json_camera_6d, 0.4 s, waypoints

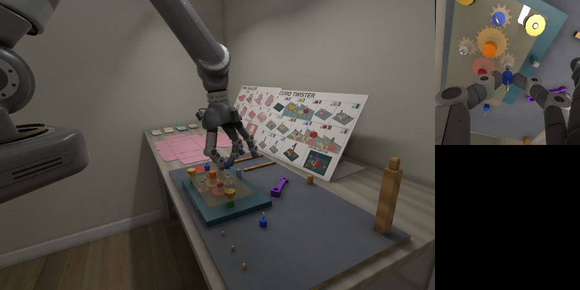R 27 47 664, 14 96 26, 74 -27 61, 12, tips 0 -19 175, 30 100 175, 0 16 177, -30 95 175. Base. Camera 374, -8 -95 -32
{"arm": {"position": [0.027, 0.047, 0.664], "rotation": [-0.656, -0.105, 0.747, 0.742, -0.271, 0.613], "gripper": 0.012, "thumb": [0.000, -0.019, 0.175], "index": [0.030, 0.100, 0.175], "middle": [0.000, 0.016, 0.177], "ring": [-0.030, 0.095, 0.175]}, "base": [0.000, 0.000, 0.000]}

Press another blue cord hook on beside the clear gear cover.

{"arm": {"position": [0.027, 0.057, 0.669], "rotation": [-0.649, -0.104, 0.754, 0.748, -0.271, 0.606], "gripper": 0.000, "thumb": [0.000, -0.012, 0.173], "index": [0.030, 0.099, 0.175], "middle": [0.000, 0.007, 0.174], "ring": [-0.030, 0.095, 0.175]}, "base": [0.000, 0.000, 0.000]}
